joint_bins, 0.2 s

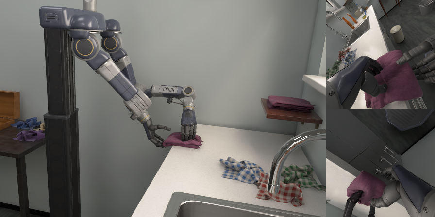R joints -12 42 -101 74 4 -88 -63, 404 49 922, 97 -17 -17, -17 3 -98, 76, tips 15 1 124, 21 92 125, 4 92 125, -13 92 121, -27 91 109. L joints 5 31 -23 63 48 -82 -77, 496 37 933, 0 0 -100, 0 100 0, 40, tips 13 -19 124, 21 -74 126, 4 -73 125, -13 -69 122, -28 -70 109. Torso joints 756. Base. Camera 460 -1343 1442, -5 97 -25, 100 7 5

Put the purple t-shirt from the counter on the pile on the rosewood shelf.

128 128 128 128 128 128 128 201 128 128 128 128 128 128 128 128 128 128 128 128 128 128 128 128 128 128 128 128 128 128 105 128 128 128 128 128 128 128 128 128 128 128 128 128 128 128 128 128 128 128
